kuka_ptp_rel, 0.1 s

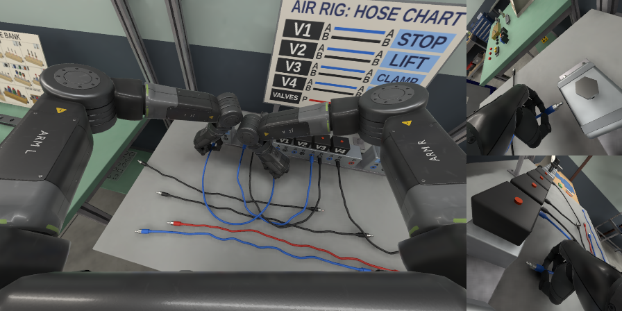R joints 86 17 -116 89 -90 100 6, 399 -151 857, 0 0 -100, -40 -92 0, 0, tips 14 37 106, 19 53 108, 7 45 64, -10 42 57, -22 41 51. L joints 91 12 -113 84 -97 92 -27, 466 79 894, -7 -17 -98, -17 -97 18, 0, tips 18 -39 106, 19 -54 107, 7 -45 62, -10 -42 56, -22 -42 51. Torso joints 345. Base. Head 0 54. Camera 71 0 1426, 58 0 -82, 0 -100 0

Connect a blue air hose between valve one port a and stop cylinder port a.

R: GRIP(6.3)
R: SET_thumb({thumb_x -0.5, thumb_y -5.2, thumb_z 1.3})
R: SET_index({index_x -1.5, index_y 5.8, index_z 1.2})
R: SET_middle({middle_x 0.0, middle_y -0.6, middle_z 1.8})
R: SET_ring({ring_x 0.1, ring_y -0.6, ring_z 1.6})
R: SET_little({little_x -0.5, little_y -0.4, little_z 1.6})
